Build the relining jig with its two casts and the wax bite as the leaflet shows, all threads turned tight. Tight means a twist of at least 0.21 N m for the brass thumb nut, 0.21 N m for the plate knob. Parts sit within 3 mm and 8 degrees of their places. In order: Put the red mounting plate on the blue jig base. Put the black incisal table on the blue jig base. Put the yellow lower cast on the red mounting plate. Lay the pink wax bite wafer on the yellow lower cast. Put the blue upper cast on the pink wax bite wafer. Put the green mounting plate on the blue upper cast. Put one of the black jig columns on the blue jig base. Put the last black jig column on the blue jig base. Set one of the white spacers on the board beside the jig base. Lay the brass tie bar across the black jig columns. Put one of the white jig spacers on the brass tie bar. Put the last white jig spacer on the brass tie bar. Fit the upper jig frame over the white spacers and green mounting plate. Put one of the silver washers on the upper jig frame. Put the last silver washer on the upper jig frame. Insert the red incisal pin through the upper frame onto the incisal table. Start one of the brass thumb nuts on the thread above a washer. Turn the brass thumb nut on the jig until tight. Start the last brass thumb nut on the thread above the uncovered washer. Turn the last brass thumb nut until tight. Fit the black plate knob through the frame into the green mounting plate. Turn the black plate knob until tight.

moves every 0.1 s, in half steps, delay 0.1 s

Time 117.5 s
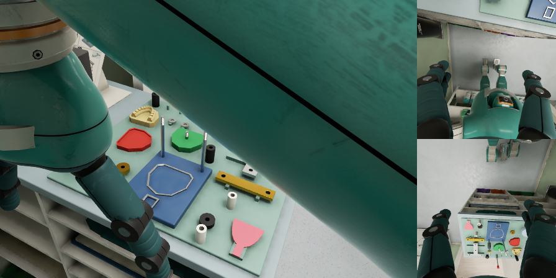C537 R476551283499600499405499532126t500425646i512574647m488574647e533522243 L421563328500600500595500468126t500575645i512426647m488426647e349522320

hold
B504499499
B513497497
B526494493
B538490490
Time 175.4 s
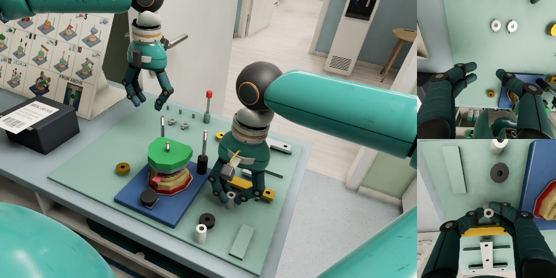C537 R520606346496600500410496543007t500489645i512512646m488513646e576542294 L469589403499600501591501458034t500526645i512475646m488475647e398538384

R507444527 L478500500
R512430551e475474523
R509436574e466476540 L500500500500500500500
R502454590e459486558
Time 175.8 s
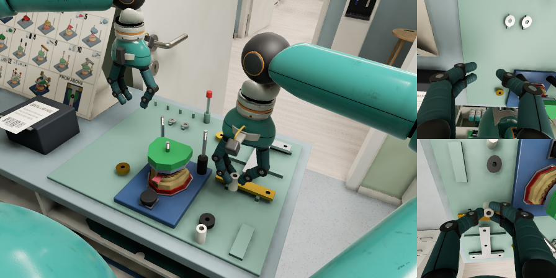C537 R521595352495600500410496542007t500489645i512512646m488513646e573538296 L463589403499600501591501458034t500526645i512475646m488475647e392538384

R488476598
R472496596
R453520586
R439536574
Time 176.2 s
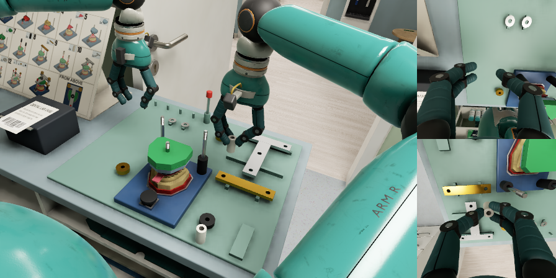C537 R519588372495600500409496542007t500489645i512512646m488513646e563537310 L463589403499600501591501458034t500526645i512475646m488475647e392538384

R433550559e439518563
R434558546e449520549
R449550529502500499500
R467538515
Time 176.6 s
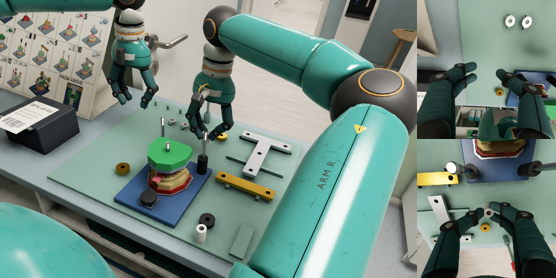C537 R505598386496600500409496542007t500489645i512512646m488513646e550542324 L463589403499600501591501458034t500526645i512475646m488475647e392538384

R486518508
R496506502 L500500500
hold
hold
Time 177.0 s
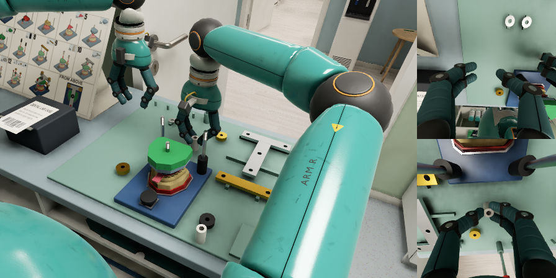C537 R501603388496600500410496542007t500489645i512512646m488513646e547544327 L463589403499600501591501458034t500526645i512475646m488475647e392538384

R502504499502500504500 Lt500496500i500504500m500504500
R502510499504500505500 Lt500497499i500501500m500502499
R502514499 Lt500494498i500504499m500505498
R502514499 Lt500499500i500501500m500501500
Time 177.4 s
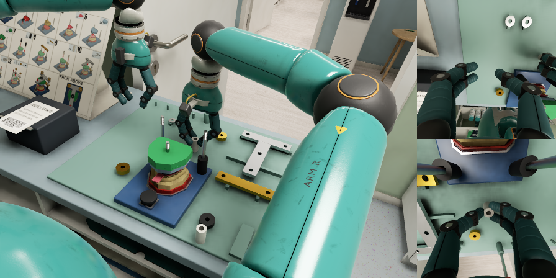C537 R501604388494600502410494542007t500489645i512512646m488513646e549545327 L463589403499600501591501458029t500523645i512477646m488477647e392538384

Lt500497500i500502500m500502500
R500504500 Lt500501501i500501501m500500501
Lt500499500i500501500m500501500
Lt500502501m500500501
Rt500505498i500495498m500495498
